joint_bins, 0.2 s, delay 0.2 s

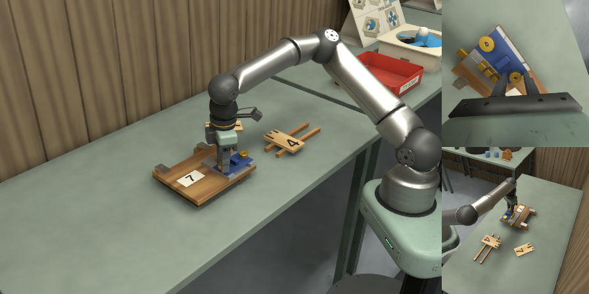R joints 64 59 87 99 -59 83 -150, 539 -115 895, 0 0 -100, -3 100 0, 35. Torso joints 395. Base. Camera 764 920 1641, -17 -82 -55, -98 21 0

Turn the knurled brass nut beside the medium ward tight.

128 128 128 128 128 128 127 1 128 128 128 128
